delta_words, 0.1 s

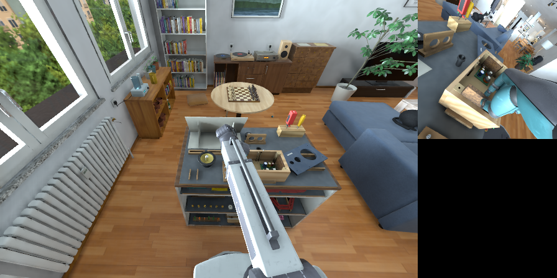R 194 710 605, 1 100 1, 100 -1 -2, 0, tips 16 42 121, 16 64 122, 7 32 70, -8 29 64, -17 31 56. Base. Camera 879, 0 69 73, 100 0 0

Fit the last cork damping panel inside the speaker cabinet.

R left 1 down 17 near 1 tipaway 0t501512495i502488497m500500499r500500498l501500501 B500500500
